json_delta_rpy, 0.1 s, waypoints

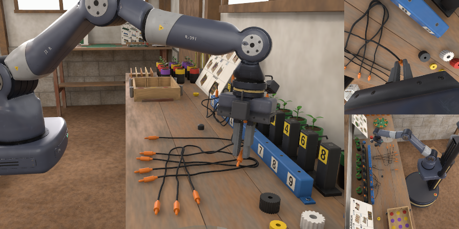R 619 -305 91, -7 -8 -99, 77 -64 -1, 11. Base. Camera 391 -924 373, 12 95 -30, 99 -12 0

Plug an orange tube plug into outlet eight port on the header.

{"arm": {"position": {"x": 15.4, "y": 10.0, "z": 7.3}, "rotation": {"roll": 6.4, "pitch": -5.7, "yaw": -10.1}, "grip": 0.00}, "base": {"forward": 0.3, "left": -0.2, "turn_left": 0.0}}
